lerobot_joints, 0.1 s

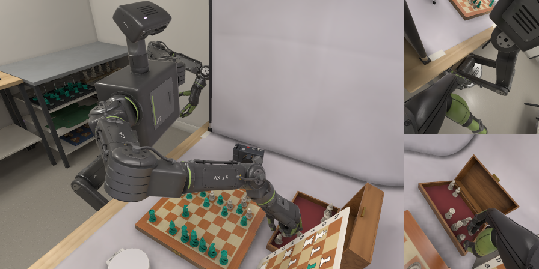R joints 104 47 -121 97 63 -43 60, 569 -224 822, 1 0 -100, 99 13 1, 23, tips 15 28 125, 23 66 125, 6 66 126, -10 40 66, -21 39 59. L joints 85 137 -107 137 111 -98 -20, -15 347 856, -85 -20 -48, -49 63 60, 96, tips 15 12 123, 21 -106 124, 4 -106 125, -13 -107 122, -28 -104 102. Torso joints 320. Base. Camera 528 -740 1453, -30 78 -55, 94 35 -1
{"right_j1.pos": 103.8, "right_j2.pos": 46.8, "right_j3.pos": -121.2, "right_j4.pos": 97.5, "right_j5.pos": 63.0, "right_j6.pos": -42.9, "right_j7.pos": 59.6, "right_grip.pos": 24, "right_thumb_x.pos": 14.8, "right_thumb_y.pos": 27.9, "right_thumb_z.pos": 124.6, "right_index_x.pos": 23.5, "right_index_y.pos": 65.6, "right_index_z.pos": 125.0, "right_middle_x.pos": 6.4, "right_middle_y.pos": 65.8, "right_middle_z.pos": 125.5, "right_ring_x.pos": -9.6, "right_ring_y.pos": 40.3, "right_ring_z.pos": 65.9, "right_little_x.pos": -21.1, "right_little_y.pos": 39.3, "right_little_z.pos": 59.5, "left_j1.pos": 85.0, "left_j2.pos": 136.6, "left_j3.pos": -107.1, "left_j4.pos": 136.8, "left_j5.pos": 111.2, "left_j6.pos": -98.2, "left_j7.pos": -19.9, "left_grip.pos": 100, "left_thumb_x.pos": 15.0, "left_thumb_y.pos": 12.0, "left_thumb_z.pos": 123.1, "left_index_x.pos": 21.1, "left_index_y.pos": -105.7, "left_index_z.pos": 124.2, "left_middle_x.pos": 4.0, "left_middle_y.pos": -106.2, "left_middle_z.pos": 125.3, "left_ring_x.pos": -12.6, "left_ring_y.pos": -106.9, "left_ring_z.pos": 121.5, "left_little_x.pos": -28.2, "left_little_y.pos": -104.4, "left_little_z.pos": 102.2, "t1.pos": 320.2, "forward.pos": 0.0, "left.pos": 0.0, "turn_left.pos": 0.0}

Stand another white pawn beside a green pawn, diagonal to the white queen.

{"right_j1.pos": 103.4, "right_j2.pos": 46.6, "right_j3.pos": -121.2, "right_j4.pos": 97.4, "right_j5.pos": 62.4, "right_j6.pos": -42.7, "right_j7.pos": 60.0, "right_grip.pos": 24, "right_thumb_x.pos": 14.9, "right_thumb_y.pos": 28.0, "right_thumb_z.pos": 124.6, "right_index_x.pos": 23.5, "right_index_y.pos": 65.7, "right_index_z.pos": 125.0, "right_middle_x.pos": 6.5, "right_middle_y.pos": 66.0, "right_middle_z.pos": 125.6, "right_ring_x.pos": -9.6, "right_ring_y.pos": 40.3, "right_ring_z.pos": 65.9, "right_little_x.pos": -21.4, "right_little_y.pos": 39.8, "right_little_z.pos": 59.4, "left_j1.pos": 85.0, "left_j2.pos": 136.6, "left_j3.pos": -107.1, "left_j4.pos": 136.8, "left_j5.pos": 111.2, "left_j6.pos": -98.2, "left_j7.pos": -19.9, "left_grip.pos": 100, "left_thumb_x.pos": 15.0, "left_thumb_y.pos": 12.0, "left_thumb_z.pos": 123.1, "left_index_x.pos": 21.1, "left_index_y.pos": -105.6, "left_index_z.pos": 124.2, "left_middle_x.pos": 4.0, "left_middle_y.pos": -106.2, "left_middle_z.pos": 125.3, "left_ring_x.pos": -12.6, "left_ring_y.pos": -106.9, "left_ring_z.pos": 121.5, "left_little_x.pos": -28.2, "left_little_y.pos": -104.4, "left_little_z.pos": 102.2, "t1.pos": 320.2, "forward.pos": -0.1, "left.pos": 0.0, "turn_left.pos": 0.0}
